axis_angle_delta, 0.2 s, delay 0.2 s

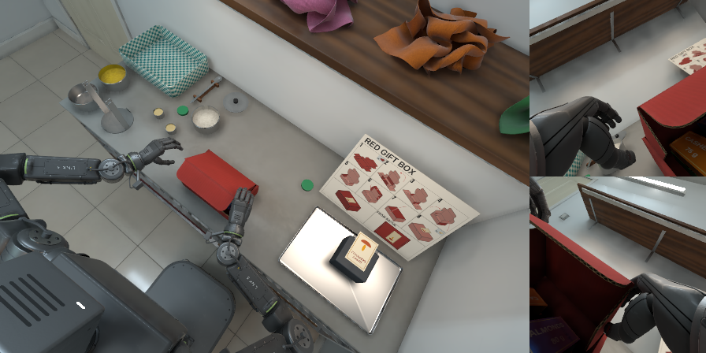R 495 -6 132, 73 30 -61, 59 19 79, 34, tips 11 18 104, 18 65 105, 3 63 105, -11 58 102, -23 60 92. L 482 263 158, 57 -33 -75, -77 7 -63, 46, tips 13 -10 104, 18 -69 105, 3 -69 106, -10 -69 102, -24 -71 92. Base. Camera 257 -178 967, 38 16 -91, 55 -83 8

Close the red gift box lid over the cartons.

right position: 0.1 0.0 -0.2; rotation: -0.54 0.57 -0.63 0.2; gripper: 3.6; thumb: 0.2 -0.2 0.1; index: 0.0 -0.2 0.0; middle: 0.0 0.0 0.0; ring: 0.0 0.0 0.0; little: 0.0 0.0 0.0
left position: 0.3 -5.6 6.1; rotation: 0.70 0.43 -0.57 14.5; gripper: 5.2; thumb: 0.0 0.3 0.0; index: 0.0 -0.3 0.0; middle: 0.0 -0.3 0.0; ring: 0.0 -0.3 0.0; little: 0.0 -0.1 0.0
base: 0.0 0.0 0.0
